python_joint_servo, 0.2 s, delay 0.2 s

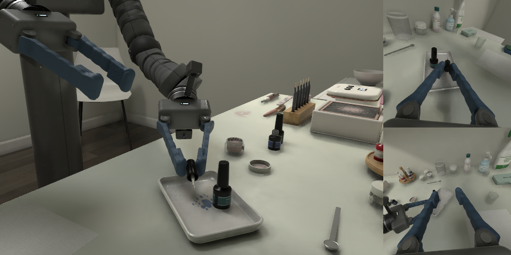R joints 70 75 -102 129 7 -63 116, 561 -337 193, 91 1 -41, 1 -100 0, 46. L joints 32 -9 -44 58 59 -25 147, 636 -241 51, 54 -77 -34, -82 -57 0, 12. Camera 857 -649 264, -45 84 -31, 88 48 2
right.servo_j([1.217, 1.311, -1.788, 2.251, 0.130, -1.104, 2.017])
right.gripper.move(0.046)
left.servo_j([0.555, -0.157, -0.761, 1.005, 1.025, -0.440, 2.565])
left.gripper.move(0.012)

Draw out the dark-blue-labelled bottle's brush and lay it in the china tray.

left.servo_j([0.589, -0.165, -0.820, 0.889, 1.195, -0.346, 2.390])
left.gripper.move(0.000)
